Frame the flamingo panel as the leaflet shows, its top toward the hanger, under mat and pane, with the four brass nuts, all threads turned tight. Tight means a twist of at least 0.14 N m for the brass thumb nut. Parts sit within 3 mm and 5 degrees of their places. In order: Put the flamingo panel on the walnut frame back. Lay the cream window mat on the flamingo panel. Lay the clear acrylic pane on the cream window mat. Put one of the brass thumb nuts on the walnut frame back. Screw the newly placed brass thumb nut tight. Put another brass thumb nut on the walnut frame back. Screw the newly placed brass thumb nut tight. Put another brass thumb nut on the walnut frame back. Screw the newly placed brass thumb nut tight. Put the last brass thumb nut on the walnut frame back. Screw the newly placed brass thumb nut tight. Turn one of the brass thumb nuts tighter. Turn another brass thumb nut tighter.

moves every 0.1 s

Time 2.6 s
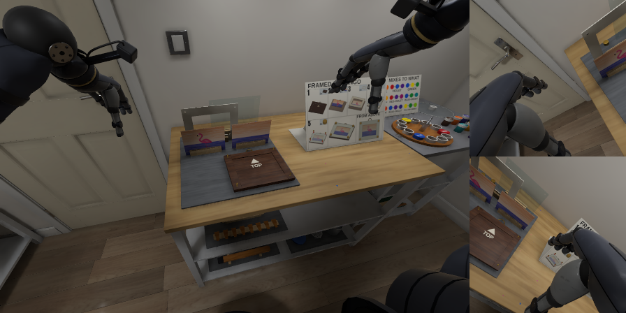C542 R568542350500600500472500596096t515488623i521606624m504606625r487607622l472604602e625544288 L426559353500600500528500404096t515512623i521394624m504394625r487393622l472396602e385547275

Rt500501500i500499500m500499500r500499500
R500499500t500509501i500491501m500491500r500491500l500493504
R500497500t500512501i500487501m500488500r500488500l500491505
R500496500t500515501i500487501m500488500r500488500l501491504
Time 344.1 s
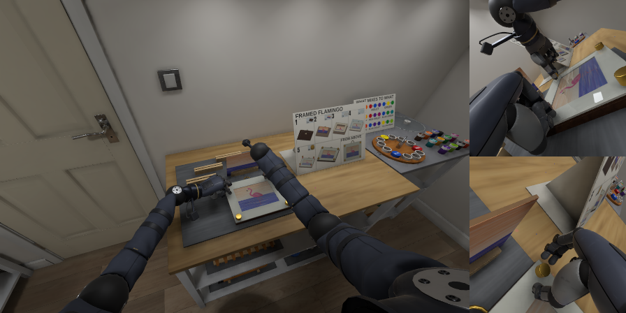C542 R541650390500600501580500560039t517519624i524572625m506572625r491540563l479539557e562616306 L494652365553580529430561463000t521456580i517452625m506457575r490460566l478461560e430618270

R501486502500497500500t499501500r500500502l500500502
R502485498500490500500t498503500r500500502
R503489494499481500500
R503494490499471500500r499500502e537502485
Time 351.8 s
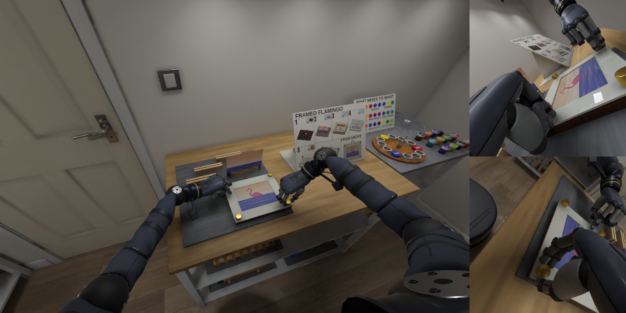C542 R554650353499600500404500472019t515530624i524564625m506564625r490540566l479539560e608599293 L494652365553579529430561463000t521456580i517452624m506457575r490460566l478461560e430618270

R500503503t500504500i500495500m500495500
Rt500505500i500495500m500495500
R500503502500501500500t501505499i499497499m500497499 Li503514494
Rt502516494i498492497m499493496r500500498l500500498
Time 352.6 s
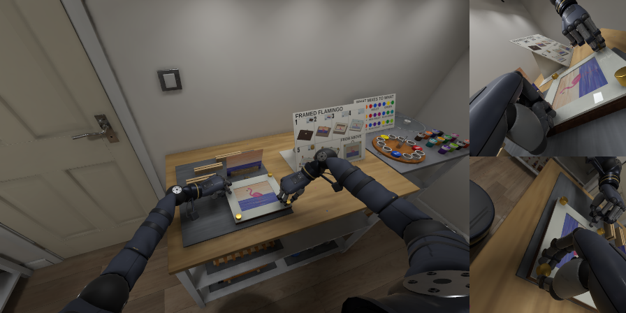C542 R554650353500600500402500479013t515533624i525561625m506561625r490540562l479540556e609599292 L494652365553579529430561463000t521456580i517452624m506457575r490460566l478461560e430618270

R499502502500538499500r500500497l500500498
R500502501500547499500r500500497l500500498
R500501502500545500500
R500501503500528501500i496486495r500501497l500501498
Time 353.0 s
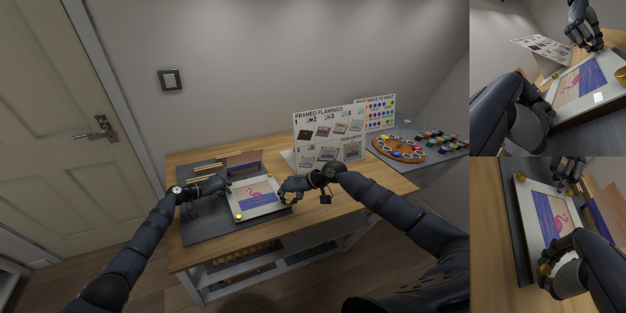C542 R554650353500600500408500540012t514533624i525559625m507562625r490540559l479540554e618596281 L494652365553580529430561463000t521456580i517452625m506457575r490460566l478461560e430618270

R500501503501510501500e506494494
hold
R500501503500500500500t506530487r499501499l500501498
Rt504523491i498489496m498488495r500501499l500501499
Rt501508498i500496499m499496499l500500501
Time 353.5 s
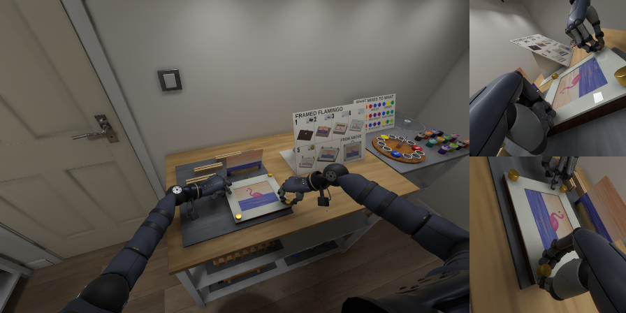C542 R554650352499600500410499544013t514533624i524560625m506562625r490542556l478542551e619594279 L494652365553580529430561463000t521456580i517452625m506457575r490460566l478461560e430618270

R500501504500499500500t500499500i500501500m501501500r500499501l500499501
R500500503500496499500t500498500i500502500m501502500
R500500503499490499500t500497500i499503500m501503500
R500500502499479500500t500497500i499504500m500504500
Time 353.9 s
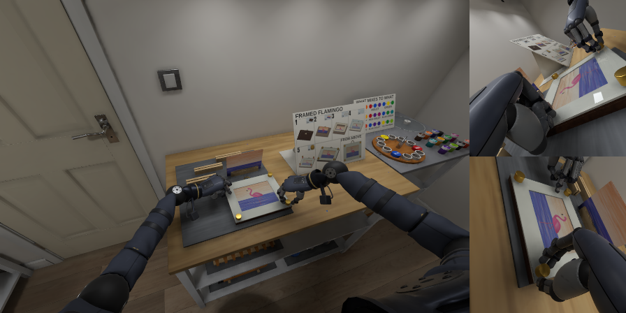C542 R554650353500600500406500533020t513529624i524564626m507565626r490541557l478541552e619594281 L494652365553580529430561463000t521456580i517452625m506457575r490460566l478461560e430618270

R500500502500472500500t501495500i500506500m500505500r500500502l501499502
R499501502500480501500m499503500r500500506l501498503
Ri500502500l501499505
R500502502499499500500r500500503
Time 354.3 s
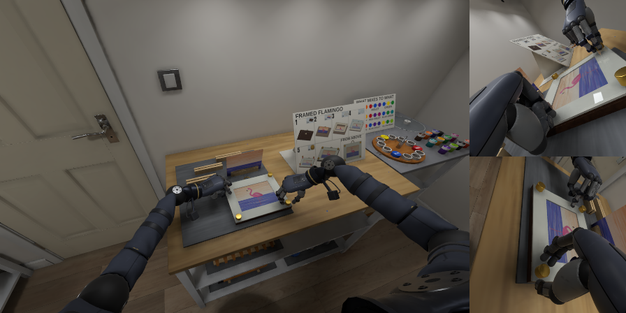C542 R554650353499600501401499511028t514525624i524569626m507568626r490540563l479539557e615596285 L494652365553580529430561463000t521456580i517452625m506457575r490460566l478461560e430618270

R500501502r500500502l500500503
Rt501500500r500500502
Rt501504500i500495500m500495500r500500503l500500502 Li503513494
R500502502t500505500i500494500m500494500
R500503502i500494500m500494500
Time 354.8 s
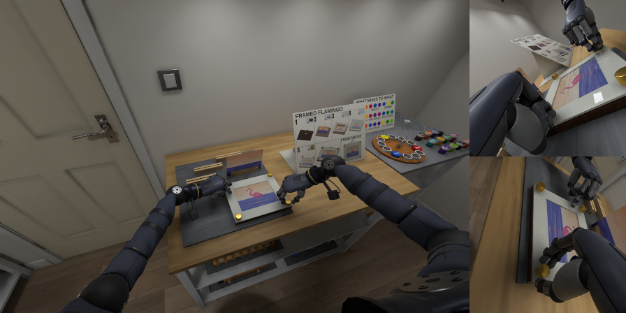C542 R554650353499600500401499511020t515529624i523564626m506564626r490540566l478539560e615596285 L494652365553579529430561463000t521456580i517452625m506457575r490460566l478461560e430618270

Rt500504500i500494500m500494500 Li503514494
R500503502t500504500i500499499m500499499
R500503502t500501500i500500499 Li503515494
R500504502t501510497i499492498m499493497r500500499l500500499 Li503514494
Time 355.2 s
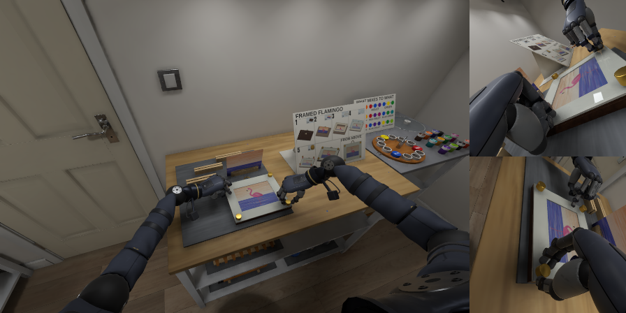C542 R554650353499600500401499511017t515531625i524563625m506563625r490540566l478539560e615596285 L494652365553579529430561463000t521456580i517453624m506457575r490460566l478461560e430618270

Rt502521492i498486496m499487495r500500497l501500497
Rt504529488i497482494m499483493
R500502502500501499500t504528488m500486494r500500497l501501497
R500501502500504499500t504528488i497483494m500486494r500500497l501500497
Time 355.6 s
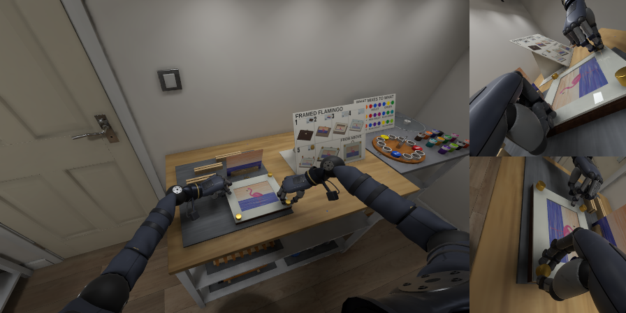C542 R554650353500600500401499512012t515533624i524561625m506559625r490540563l479540556e615597285 L494652365553580529430561463000t521456580i517454624m506457575r490460566l478461560e431618270

R501502502499520499500r500500497l500500498
R501502502499538500500r500500497l500500498
R500502502500546500500e510503472
R500502502500545500500t507529487m498485493r500501497l500501498e496524469 Li502511495
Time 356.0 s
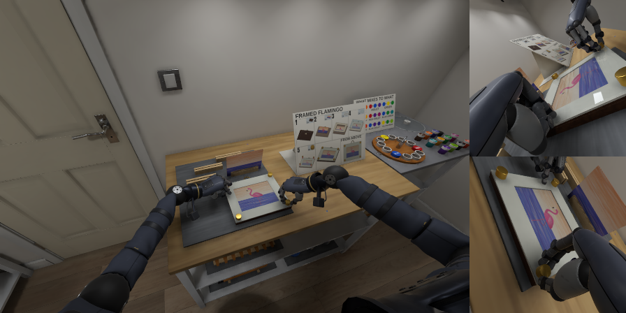C542 R554650353499600500421499561012t511532624i524559625m508560625r490540559l479540554e619596277 L494652365553580529430560463000t521456580i517454624m506457575r490460566l478461560e431618270

R501501503500530500500
R501501503500512499500
Rt510529487i497486494r499501498l500501498
Li500512494
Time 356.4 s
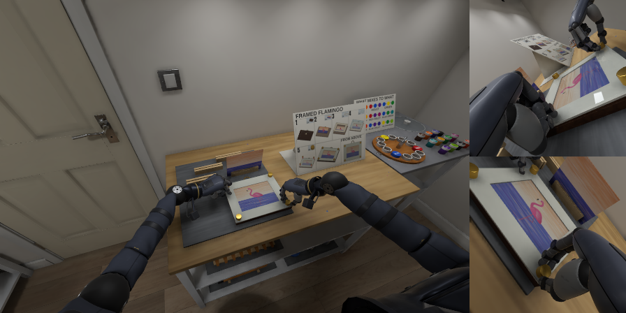C542 R554651353499600500433499574012t511532624i524559625m507560625r490542557l478541552e618601272 L494652365553580529430561462000t521456580i520454624m506457575r490460566l478461560e431618270

Rt508524492i498489496m498488495r500501499 Li500511495
Rt503510497i499495498m499495498r500500501l500500501 Li501512494
R501500503500499499500t499499500i500501500m501500500
R501500503500496499500t499498500i500502500m501502500r500499501 Li502510495
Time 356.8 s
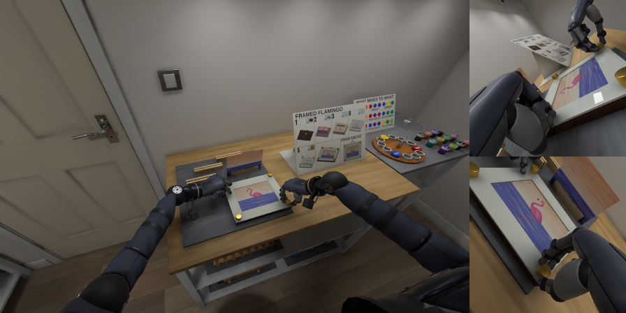C542 R554650353500600501432499573016t511531624i524561626m507562626r490542557l478541552e618601272 L494652365553580529430561463000t521456580i517452624m506457575r490460566l478461560e431618270

R501500503500491500500t500497500i500502500m501503500l501499501
R500500502499481500500t500496500i499503500m500503500 Li503513494
R500500502499472500500t502495500i499507499m500506499r500500502l501499502e499494515 Li502512494
R500500503500478501500t503496500i499507499m499505499r500498503l500499504 Li503514494
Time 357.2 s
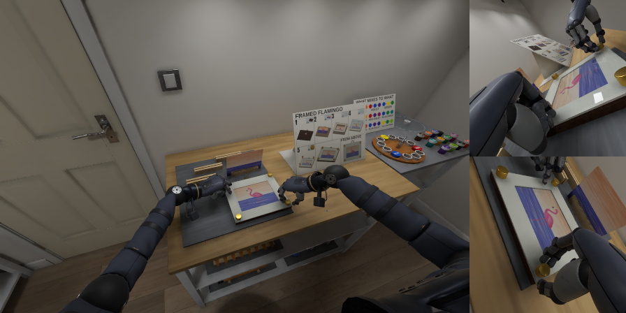C542 R554650353500600500413500550026t512526624i523567625m507567625r490541559l479540554e618598276 L494652365553579529430561463000t521456580i517452624m506457575r490460566l478461560e430618270

Ri500504500m499503500r500499505l500499503
R499501502t502500500i500500501r500500504 Li503513494
Rr500500503l500500502 Li503514494
Rt501503501i500497500m500497500r500500504l501500504 Li503514494
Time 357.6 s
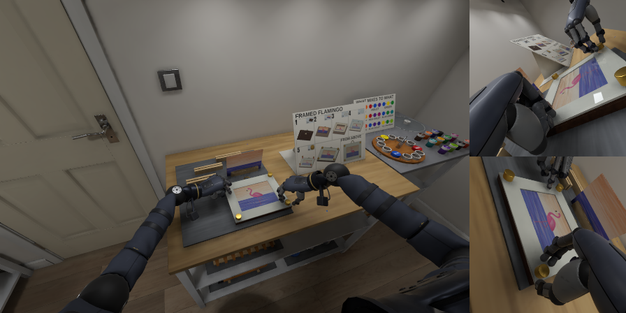C542 R554649353499600501412499547028t514525624i523568626m506568625r490540564l478539557e618598277 L494652365553579529430561463000t521456580i517452625m506457575r490460566l478461560e430618270

R500502502t501504501i500494500m500495500
R500503502i500494500m500495500 Li503513494
R500503502499500499500t500505500i500494500m500495500 Li503513495
R500503502t500505500i500493500m500495500
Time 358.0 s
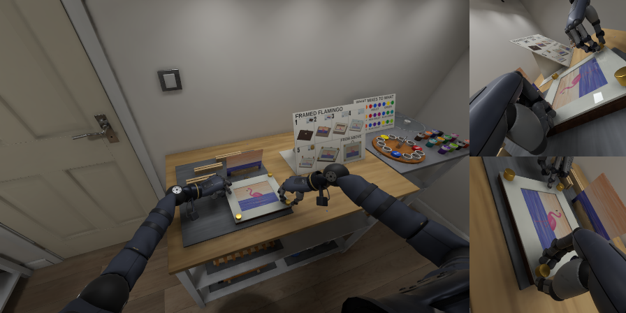C542 R554650353500600500412500547017t515530625i524563626m506562626r490540566l479539560e618598277 L494652365553579529430561463000t521456580i517452625m506457575r490460566l478461560e430618270

R500503502t500506500i500499500m500494500
R500503502500501500500t501506498i499495498m500497498r500501499l500500499
Rt502518494i498490496m499493496r500500498l500500498
R500503502t503527488i498484494m499488493r500500497l500500497
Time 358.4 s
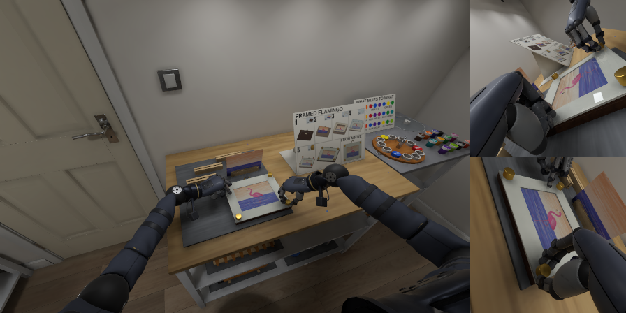C542 R554650353500600500412500548013t515532624i524561626m506561625r490540565l479539558e618598277 L494652365553580529430561463000t521456580i517452624m506457575r490460566l478461560e430618270

Rt502521492i498487496m499491496r500500497l501500497
R500502502500502500500t503522492i497487496m500490496r500500497
R500502502499517500500r500500497l501501498
R500502503499535499500t504525490i497486495m500488495r500500497l500500498e498513481
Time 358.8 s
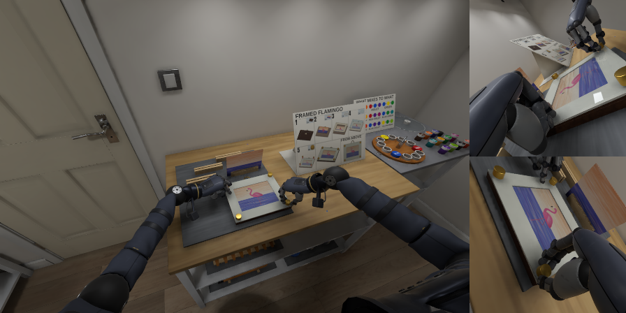C542 R554650352499600500422500562013t513533624i524560626m506561625r490540561l479540555e618598275 L494652365553580529430561463000t521456580i517452624m506457575r490460566l478461560e430618270

R500502503500545499500t506529488i497485494m499486493r500500497l500500498e488528476
R500502503500547500500t508530487i497484494m499485493r500500497l500500498
R501501503500533500500t510530487l500501498
R501501504500514499500t512530487i497486494r500501498l500501498
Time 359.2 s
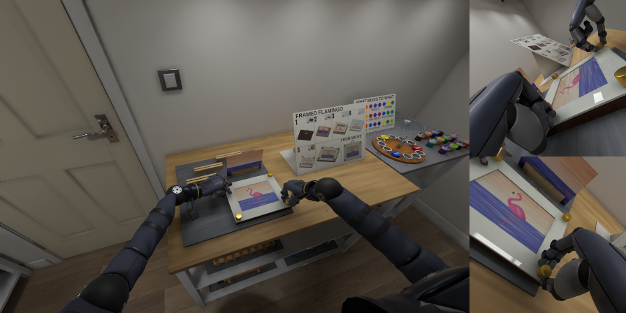C542 R554650353499600501465499594011t508534623i524558625m506561625r491540558l479540553e612610267 L494652365553579529430561463000t521456580i517452624m506457575r490460566l478461560e431618270

hold
R501501503t514530487m499484492l500501499
Rt512526490i497488495m499486494r499501499
Rt505511497i499495498m500494498r500501500
R500500503t499499500i500499500m500501500r500500501l500499500 Li502512495
R500500502500496500500t499498500i500501500m500503500r500499501
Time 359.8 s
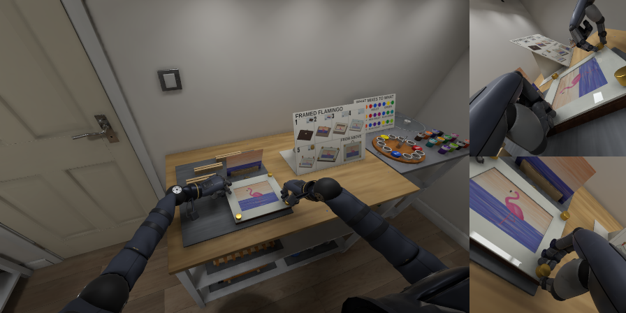C542 R554650353500600501466499594013t509533624i525560625m506561625r490541557l478541551e611610267 L494652365553580529430561463000t521456580i517452624m506457575r490460566l478461560e430618270

R500500502500492500500t499497500i499502500m500504500
R500500502499482500500t500497500i499503500m500504500
R499500502499472500500t503494500i500507499m500506500r500500502l501499502
R500500502500478500500t504495500i499507499m500504500r500500504l501499505
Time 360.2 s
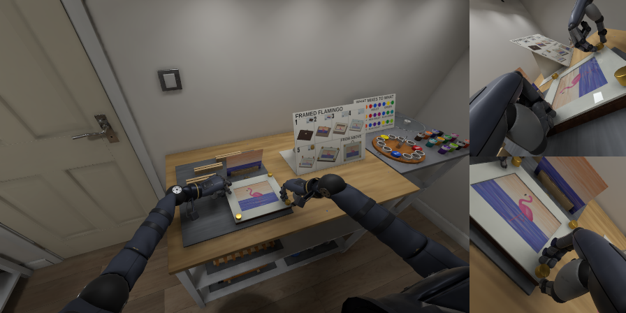C542 R554650353500600500443500582022t509528624i524564625m506566625r490540558l478540552e616603271 L494652365553580529430561463000t521456580i517452624m506457575r490460566l478461560e430618270

R500501502500490500500t505497500i499505500r500499504
Ri499501500r500501504
Rr500501503l500500502
Rt501502500i500499500m500497500r500500504l500500503
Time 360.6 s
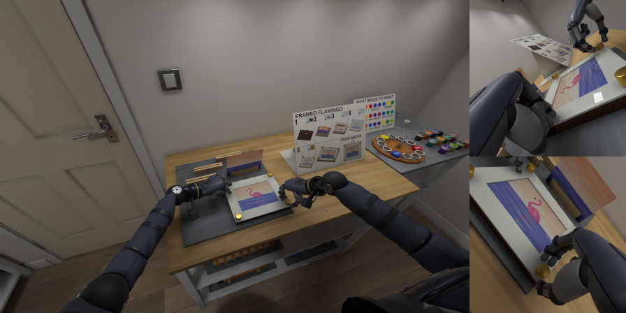C542 R554650353500600501436500576028t514525624i523569625m506568625r490541563l479539557e618601272 L494652365553580529430561463000t521456580i517453624m506457575r490460566l478461560e430618270

Rt501504500i500497500m500495500 Li502511495
R500502502m500495500
R500503502t501503500i500496500m500495500
Rt500503501i500497501m500495500 Li502512494
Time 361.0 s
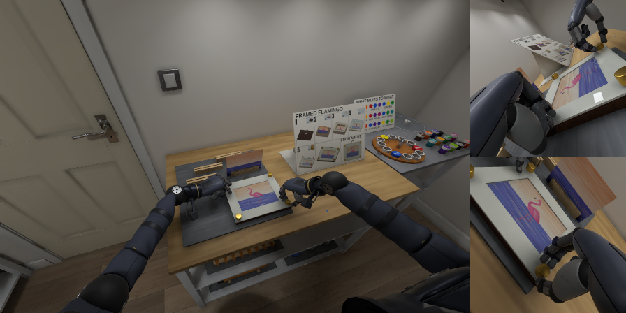C542 R554650353500600501436499577020t515529624i523566625m506563625r490540566l479539559e618601272 L494652365553580529430561463000t521456580i517451625m506457575r490460566l478461560e430618270

R500503503499501500500i500496501m500499500 Li503513494
R499503503t500504500i500495500
Rt500500499i500493499
Rt501510497i499495498m500495498r500500499 Li503514494
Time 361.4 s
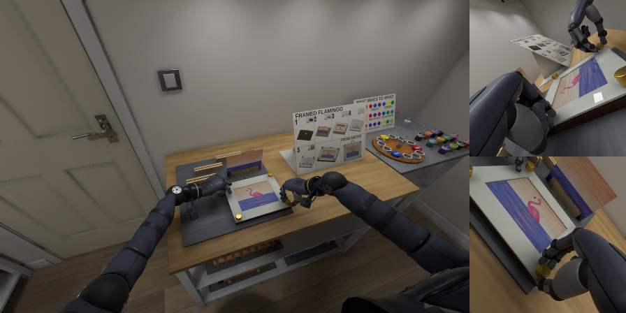C542 R554650353500600500436500577017t515530624i524561626m506562625r490540566l479539559e617602272 L494652365553579529430561463000t521456580i517451625m506457575r490460566l478461560e430618270

R500502502t503522493i498490497m499489496r500500497l500500498
R500502502500502500500t504532487i498486494m499486493l501500497 Li503515494
R500502502500516500500t504532487i498485494m499487494r500500497e492514490 Li503514494
R499502502500535500500t505529488r500500497l501501497
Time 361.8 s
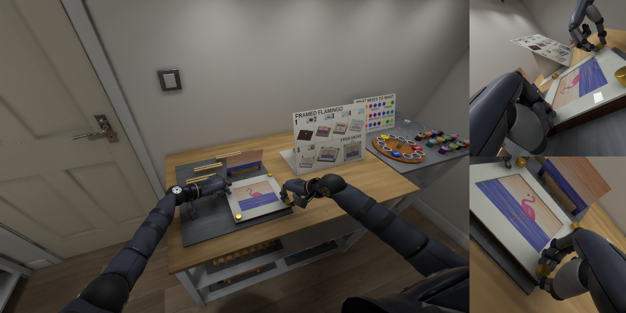C542 R554651353500600500450499587011t512533624i525560625m505559624r491540563l479539556e616604270 L494652365553579529430561463000t521456580i517454624m506457575r490460566l478461560e430618270

R499501502499546500500t505523491i497489496m500491496r500500497 Li502511495
R499501502500548500500t508526490i497488496m500489495r500500497l500500498 Li502511495
R500501503500533499500t511528489i496486495m500487494r500500497l500500498
R500501503500514499500t514529488m500486493l500500498 Li500512494
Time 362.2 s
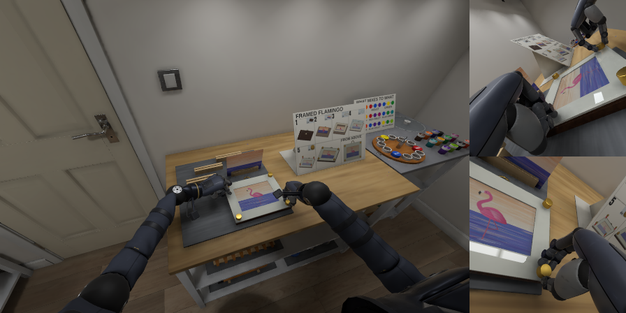C542 R554651352499600501502499600010t507534623i525558625m506560625r491540559l479540553e603619265 L494652365553579529430561462000t521456580i519454624m506457575r490460566l478461560e431618270

Rm500485493r499501498l500501498 Li500511495
Rt516530487 Li502511495
Rt514525490i497488495m499487494 Li502511495
Rt506511497i499495498m500494498
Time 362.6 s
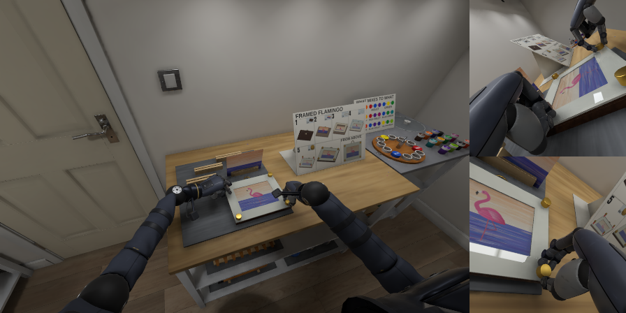C542 R554651353500600501503499600010t508534623i525558625m506560625r490540558l479541552e602619266 L494652365553579529430561463000t521456580i517452625m506457575r490460566l478461560e431618270

Rt499500500i500501500m500501500r501499501l500499501
Rt500498500i500502500m500502500 Li503513494
Rt501497500i499503500m500503500 Li503514494
Rt501497500i499503500m500504500 Li502512495
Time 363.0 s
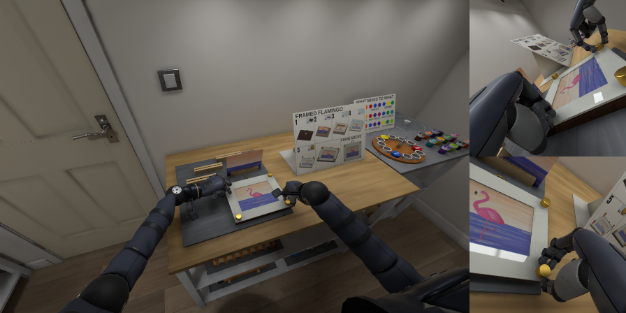C542 R554650353500600501503499600016t507531623i525562625m506562625r491539559l478540553e602619266 L494652365553579529430561463000t521456580i517452625m506457575r490460566l478461560e430618270

Rt504490500i500510500m500510500r500500502l500500502 Li502512495
Rt505490501i500510500m500509500l501499503 Li503513494
Rt506493501i499507500r499501504l500499505
Rr499501504 Li503514494
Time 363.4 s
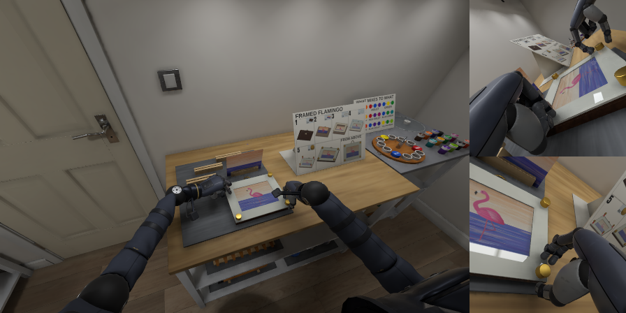C542 R554650353500600501503499600036t513521624i524572625m506572625r490540562l479539557e602619266 L494652365553579529430561463000t521456580i517452625m506457575r490460566l478461560e430618270

R500501502t503500500r500500502 Li503513495
R500495502r500500502l501500502
R500489502t501500500r500500502 Li503513494
R496486501499495500500
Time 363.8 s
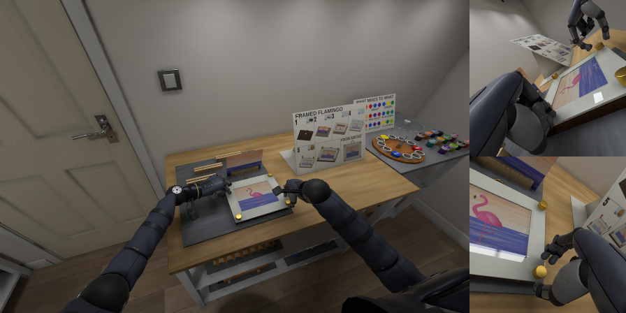C542 R554647353500600501503499600036t515521624i524572625m506572625r490540565l479539559e602619267 L494652365553579529430561463000t521456580i517453624m506457575r490460566l478461560e430618270

R490486499499487500500r500500501
R484490497500478500500r500500501 Li503514494
R479495496500470500500 Li503513495
R476498495499466500500 Li503514494
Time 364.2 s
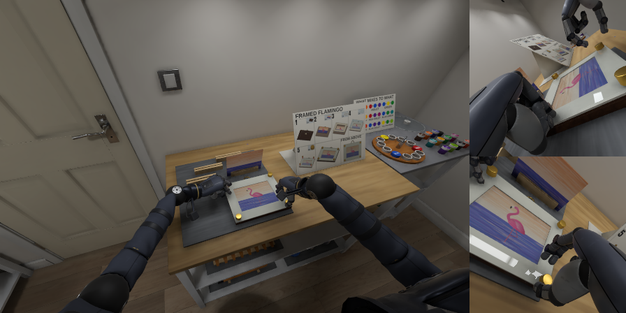C542 R546643350500600501467500594036t515521624i524572625m506572625r490540566l479539560e607614270 L494652365553579529430561463000t521456580i517453624m506457575r490460566l478461560e430618270

R475499495499465500500
R475500494500465501500 Li502512495
R474500494500465501500e503490517
R474500494499465501500e497494520 Li502511495
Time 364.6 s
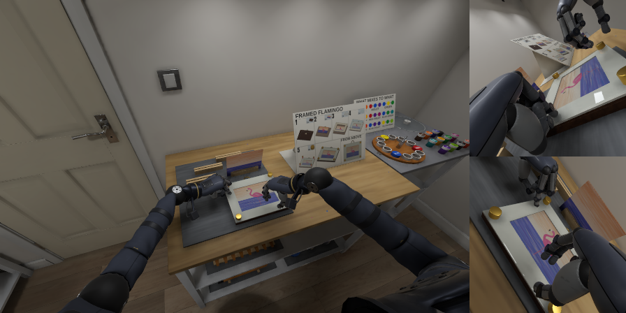C542 R535642347500600500424500565036t515521624i524572625m506572625r490540566l479539560e611607277 L494652365553580529430561462000t521456580i521453624m506457575r490460566l478461560e430618270

R475500494499465501500
R475500494500465501500
R475501495500465500500
R474500495499465500500
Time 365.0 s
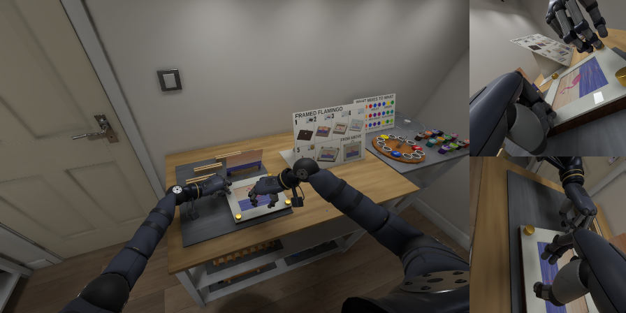C542 R525641343500600501402500518036t515521624i524572625m506572625r490540566l479539560e606606287 L494652365553580529430560462000t521457580i518454624m506457575r490460566l478461560e430618270

R474500495499465500500
R474500494500465500500
R475500494500466500500
R475501494499466500500 Li502510496
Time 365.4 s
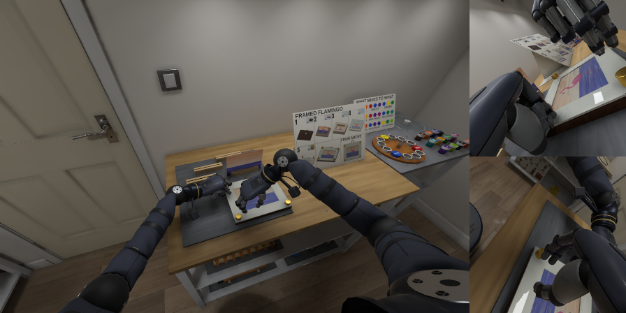C542 R514641340500600500406500467036t515521624i524572625m506572625r490540566l479539560e594607299 L494652365553580529430560463000t521457580i518454624m506457575r490460566l478461560e430618270

R475501495499466500500
R476501495499468500500
R479502496500471500500 Li501510496
R486507498500481500500 Li501509496
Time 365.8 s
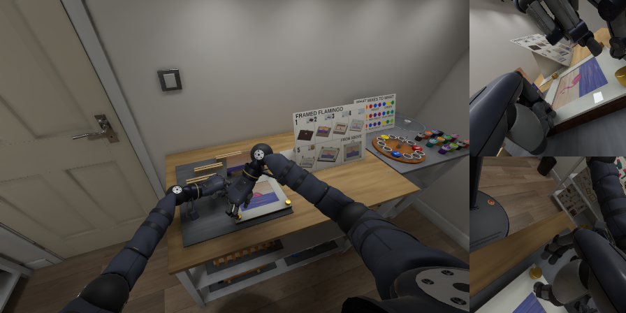C542 R504641337500600500430500429036t515521624i524572625m506572625r490540566l479539560e580607309 L494652365553580529430561463000t521456580i517453624m506457575r490460566l478461560e431618270

R494513500499491500500 Li501509496
R499515501 Li501510495
R500515502 Li501509496
R500514502 Li502511495
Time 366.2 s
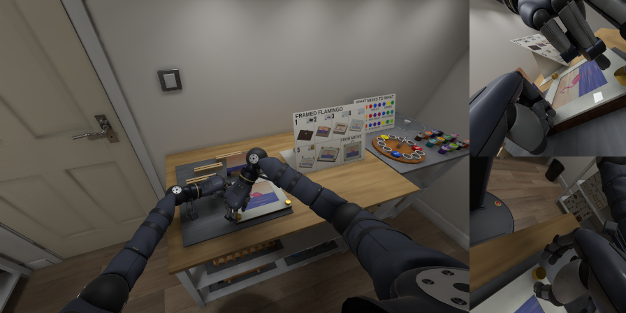C542 R504647337500600500433500426036t515521624i524572625m506572625r490540566l479539560e577608309 L494652365553580529430561463000t521456580i517451625m506457575r490460566l478461560e430618270

R500513502 Li500509496
R500509503
hold
hold
Rt500503500i500498500m500497500
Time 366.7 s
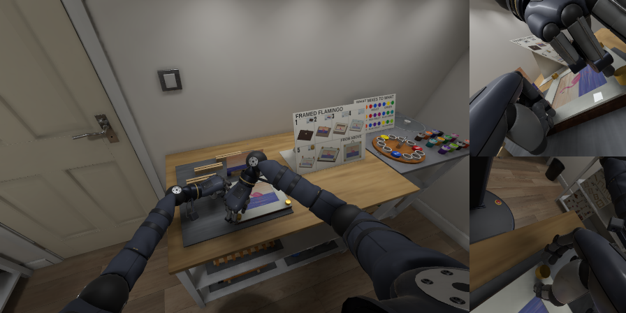C542 R504650337500600500433500426036t515521624i524572625m506572625r490540566l479539560e577609309 L494652365553579529430561463000t521456580i517450625m506457575r490460566l478461560e430618270

R500502503t500505500i500496500m500495500
R500503503t500505500i500496500m500495500
R500503503t500505500i500496500m500495500 Li501510496
Rt500504500i500496500m500495500 Li501511496
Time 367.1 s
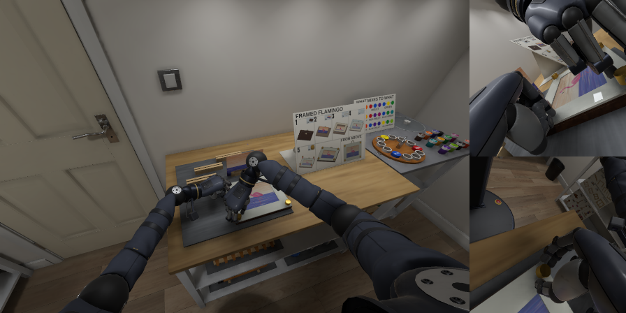C542 R504650337500600500433500426024t515527624i524567625m506566625r490540566l479539560e576609309 L494652365553579529430561463000t521456580i517450625m506457575r490460566l478461560e430618270

R500502503500501500500t500504500i500496500m500495500
R500502503t500504500i500496500m500495500 Li502513495
Rt500504500i500496500m500495500 Li503515494
Rt500505500i500495500m500499500
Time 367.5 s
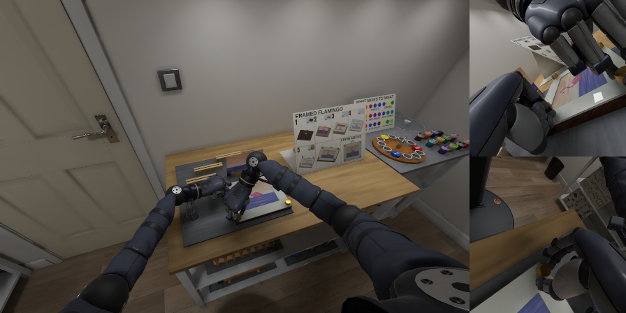C542 R504650337500600500432500426016t515531625i524563626m506561626r490540566l479539560e576609308 L494652365553579529430561463000t521456580i517452624m506457575r490460566l478461560e430618270

Rt500506498i500498499m500497498 Li503514494
Rt501517494i499492497m500491496r500500498l500501498
R500502502500504500500t503526489i498488495m499486493r500500497l500500497
R500502502500520500500t502520493i498490497m499489495r500500497l501500497
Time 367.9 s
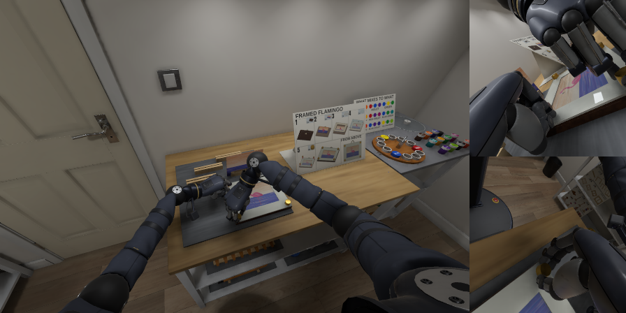C542 R504650337500600500428500431013t515533624i524562625m506560625r490540564l479539557e577609308 L494652365553579529430561463000t521456580i517453624m506457575r490460566l478461560e431618270

R500502502500538500500t502520493i498490497m499489495r500500497l501500497
R500501502500547500500t504523491i498488496m500488495r500500497
R500501502500545501500t506525490m500487494r500500497l500500498e524512470
R500501503500528501500t507528488i497487495m500485493r500500497l500500498
